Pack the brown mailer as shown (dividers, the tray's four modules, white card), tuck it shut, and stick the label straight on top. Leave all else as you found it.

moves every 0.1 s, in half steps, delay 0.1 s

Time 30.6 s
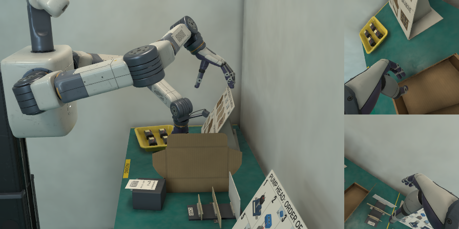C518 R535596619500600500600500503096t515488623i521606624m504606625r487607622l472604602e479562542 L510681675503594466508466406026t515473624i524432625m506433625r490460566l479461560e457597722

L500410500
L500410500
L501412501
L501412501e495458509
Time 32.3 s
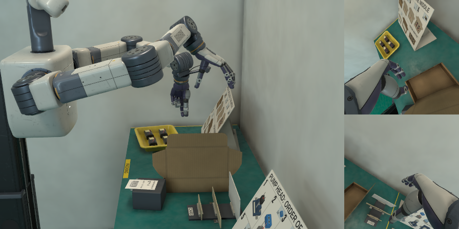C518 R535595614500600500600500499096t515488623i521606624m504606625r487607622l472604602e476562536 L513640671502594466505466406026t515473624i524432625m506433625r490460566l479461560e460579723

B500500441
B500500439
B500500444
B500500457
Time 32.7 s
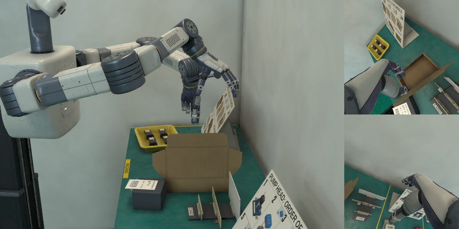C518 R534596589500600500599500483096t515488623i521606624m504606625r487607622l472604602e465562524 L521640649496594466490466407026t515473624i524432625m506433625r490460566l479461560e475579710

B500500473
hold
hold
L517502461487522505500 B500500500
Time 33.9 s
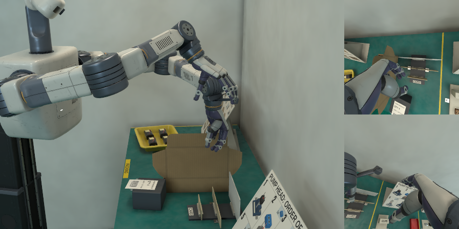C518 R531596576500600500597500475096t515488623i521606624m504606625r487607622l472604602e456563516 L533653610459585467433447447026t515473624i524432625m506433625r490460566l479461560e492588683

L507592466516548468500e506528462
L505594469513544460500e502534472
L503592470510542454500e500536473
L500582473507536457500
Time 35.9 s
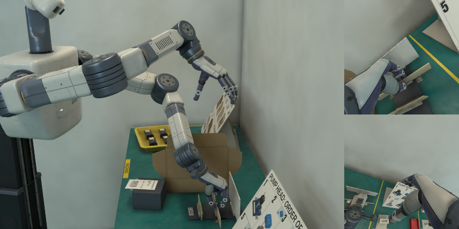C518 R531596575500600500597500475096t515488623i521606624m504606625r487607622l472604602e456562516 L536703597500600500400500497003t515462625i524443625m506445626r490460566l479461560e491611664

Li500505500m500503500
Lt500500499i500505500m500500499
Lt501495498i500501499m500503498
Lt501490497i499502499m500506498r500499498l500500498
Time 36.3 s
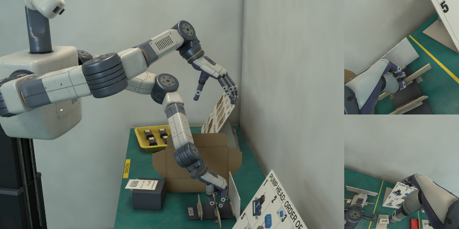C518 R531596575500600500597500475096t515488623i521606624m504606625r487607622l472604602e456562516 L536703597500600500400500497001t515462625i524446626m506446626r490460566l479461560e491611664

Lt501485496i498503498m499507497r500500497l501500497
Li498505498m499507497
Lr500500497l501499497
Lm500508496r500500497
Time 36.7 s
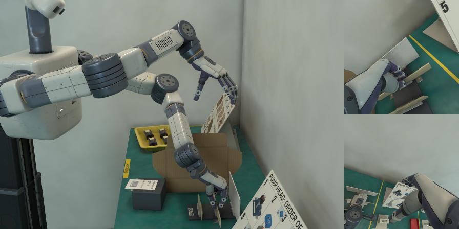C518 R531596575500600500597500475096t515488623i521606624m504606625r487607622l472604602e456562516 L536703597500600500400500497000t515459625i523445625m506446626r490460563l479461557e491611664

Lr500500497l501499498
L500494500m499508496r500500497l500500498
L500468500500502500500
L499436501500504500500r500499497l500500498
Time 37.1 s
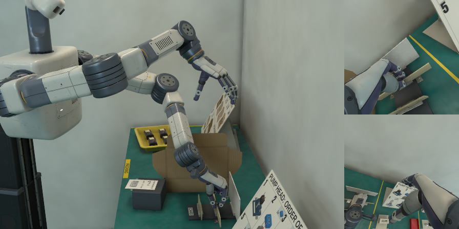C518 R531596575500600500597500475096t515488623i521606624m504606625r487607622l472604602e456562516 L536700597500600500400500498000t515459625i523446625m506446626r490460560l479460554e491610666

L499408504500512500500e511440538
L497394509500522500500e509428549
L498386511500528500500r499499498l500499499e505422554
L496386510501528501500e499426551
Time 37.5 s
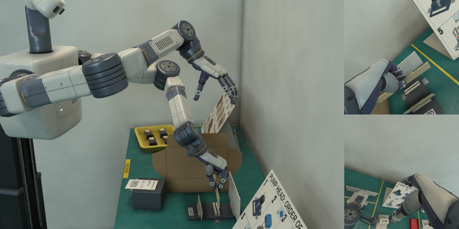C518 R531596575500600500597500475096t515488623i521606624m504606625r487607622l472604602e456562516 L536678598501600500401501512000t515459625i523445625m506446626r490459557l479460552e493595676

L496384510501528501500e493428551
Re500500500 L496386510499528501500r500499499l500499499e488430549
L498388511499528501500e485434546
L496390516500528500500e481442547
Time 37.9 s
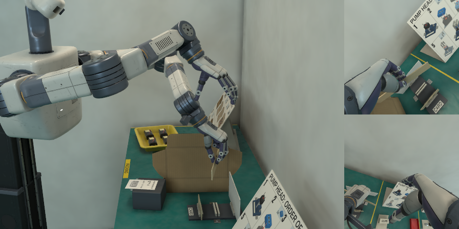C518 R531596575500600500597500475096t515488623i521606624m504606625r487607622l472604602e456562516 L535656601501600500405501530000t515459625i523445625m506446626r490458556l478459551e491583684

L492402526500528500500e475448550
L489416539500528500500
L484434553499526501500
L481446567499528501500
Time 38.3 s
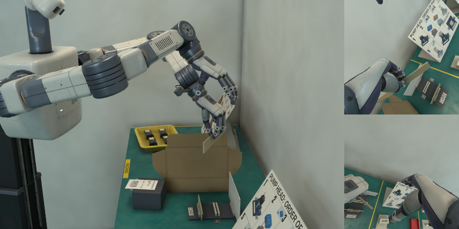C518 R531596575500600500597500475096t515488623i521606624m504606625r487607622l472604602e456563516 L533635607501600500413501550000t515459625i523445625m506446626r490458556l478458551e486572696

L476466582501528501500
L472480592501528501500
L468492602500528500500
L467498609500528500500
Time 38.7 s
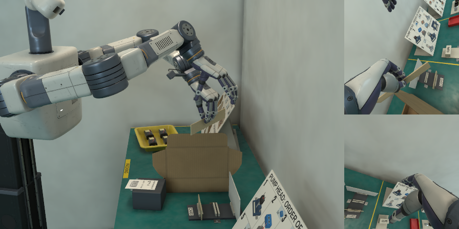C518 R531596575500600500597500475096t515488623i521606624m504606625r487607622l472604602e456563516 L526628629501600500428501569000t515459625i523445625m506446626r490458556l478458551e469573719

L466502610500528500500e412522577
L467504609499528501500
L471512596500528503500
L475524586501528501500
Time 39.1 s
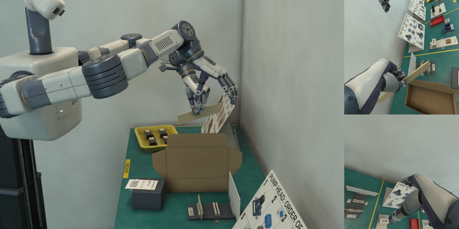C518 R531595575500600500597500475096t515488623i521606624m504606625r487607622l472604602e456563516 L519629652501600498444502583000t515459625i523445625m506446626r490458556l478458551e451580734

L480540566501528501500
L485556552501528501500
L491574536500528500500t500488496m500507497r500499500
L496588519500528500500
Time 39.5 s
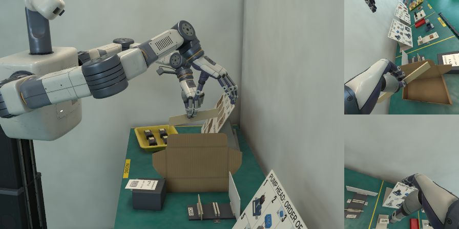C518 R531595575500600500597500475096t515488623i521606624m504606625r487607622l472604602e456563516 L515641664501600498462502593000t515459625i523445625m506446626r490458556l478458551e444584737

L500600503501528501500e533502485
L504608493500528500500e547502476
L504614487500528500500
L504614487500528500500
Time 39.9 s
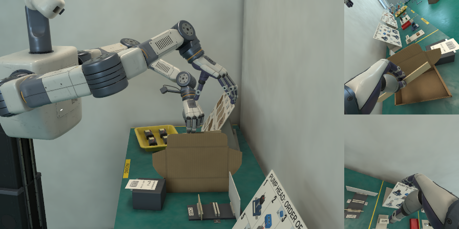C518 R531596575500600500597500475096t515488623i521606624m504606625r487607622l472604602e456562516 L515665663499600498483501598000t515459625i523445625m507446626r490457556l478458551e454586732

L504606490500526497500
L503592491500522497500
L501560493500514500500
L501532496500508500500
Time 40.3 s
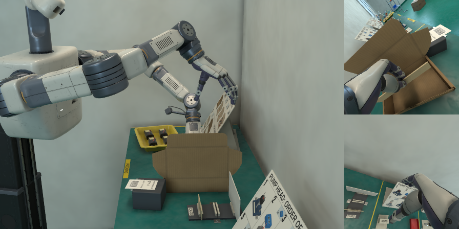C518 R532596575500600500597500475096t515488623i521606624m504606625r487607622l472604602e456562516 L516684661499600498499502600000t515459625i523445625m507446626r490457556l478458551e463593725

L500512497
hold
hold
hold
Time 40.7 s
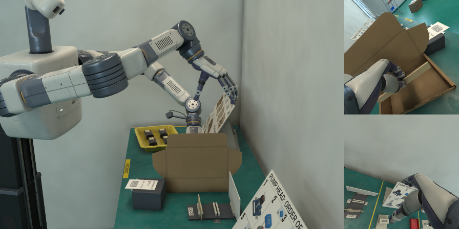C518 R531595575500600500597500475096t515488623i521606624m504606625r487607622l472604602e456562516 L516686660500600498500502600000t515459625i523445625m507446626r490457556l478458551e464594724

L500518497497506497500
L501538493497510494500e514518485
L501550490e519520479
L501552490500502500500
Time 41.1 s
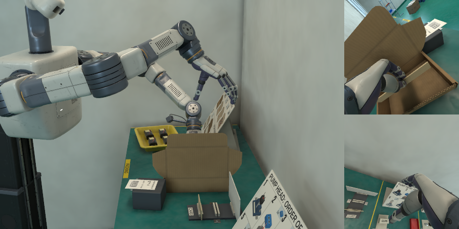C518 R531595575500600500597500475096t515488623i521606624m504606625r487607622l472604602e456562516 L516693659502600497505503600000t515459625i523445625m507446626r490457556l478458551e466597722

L498554493
L498550493
L501528496
hold
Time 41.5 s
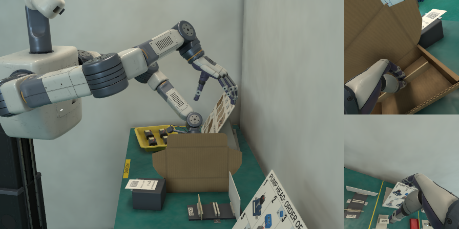C518 R531596575500600500597500475096t515488623i521606624m504606625r487607622l472604602e456562516 L516703658501600497505503600000t515459625i523445625m507446626r490457556l478458551e469603718

L500500500
hold
hold
L500502500
L500504500
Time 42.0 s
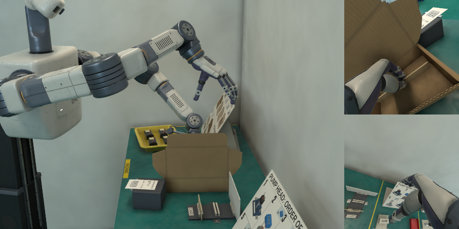C518 R531596575500600500597500475096t515488623i521606624m504606625r487607622l472604602e456562516 L516703658501600497505503600000t515459625i523445625m507446626r490457556l478458551e469603718

L500506500
L500506500
L500504500
L500504500499500499500
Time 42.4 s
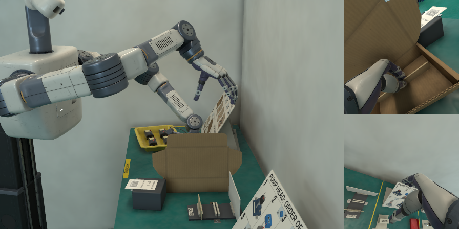C518 R531596575500600500597500475096t515488623i521606624m504606625r487607622l472604602e456562516 L516704658501600497505503600000t515459625i523445625m507446626r490457556l478458551e469604717

L499506499
L499506499
L500500500
hold
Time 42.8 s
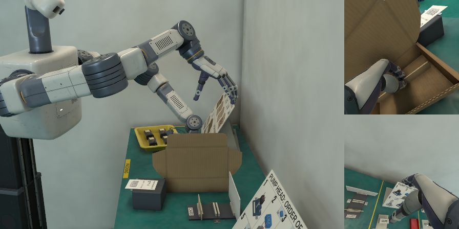C518 R531595575500600500597500475096t515488623i521606624m504606625r487607622l472604602e456562516 L516704657502600496505504600000t514459625i523445625m507446626r490457556l478458551e468604717

hold
hold
hold
hold
Lt500493498i500503499m499504498
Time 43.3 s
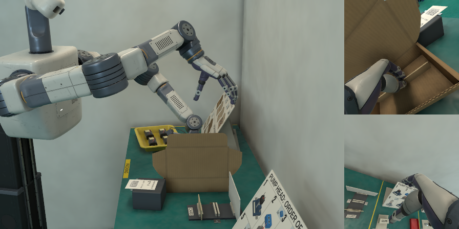C518 R531596575500600500597500475096t515488623i521606624m504606625r487607622l472604602e456562516 L516704658502600496505504600000t514459625i523445625m507446626r490457556l478458551e468604717

Lt500499500i500501500m500501500
L499500501t500502500i500498500m500498500
Lt500504500i500496500m500496500
Lt500509499i500489500m500490499r500501502l500501501
Lt500511499m500489499r500503503l500501504
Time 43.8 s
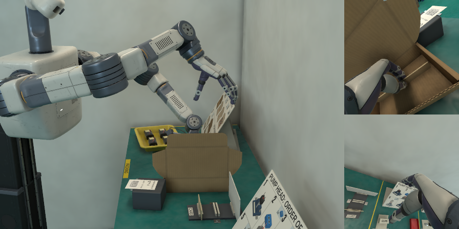C518 R531596575500600500597500475096t515488623i521606624m504606625r487607622l472604602e456562516 L516704658502600496505504600007t514464625i523441626m507442626r490457556l478459551e468604718

Lt500508499i500495500m500493499r500502506l500501503
Lm500498500r500500504l501501505
Lt501500500r500500503l500500503
Lr500500502l500500503
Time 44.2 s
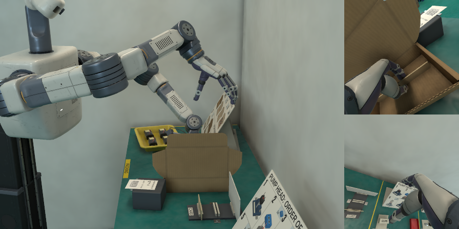C518 R531596575500600500597500475096t515488623i521606624m504606625r487607622l472604602e456562516 L516704658502600496505504600021t515471624i523435626m507435626r490459562l478460556e468604718

L501494499r500500502l500500502
L501482499r500500502
L500470500r500500502
L499460501r500500502l501500501
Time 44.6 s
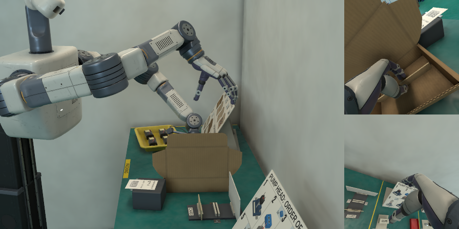C518 R531596575500600500597500475096t515488623i521606624m504606625r487607622l472604602e456562516 L516701658502600496505503600020t515470624i523436626m507435626r490459564l478460558e468602719

L500456500
L500454500r500501501l500501501
L500460500l500501501
L500472500
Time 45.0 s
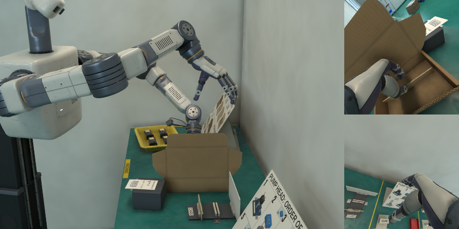C518 R531596575500600500597500475096t515488623i521606624m504606625r487607622l472604602e456562516 L516691658502600496505503600020t515470624i523436626m507435626r490460566l478461559e465598722

L501486499
hold
L500500500
hold
hold
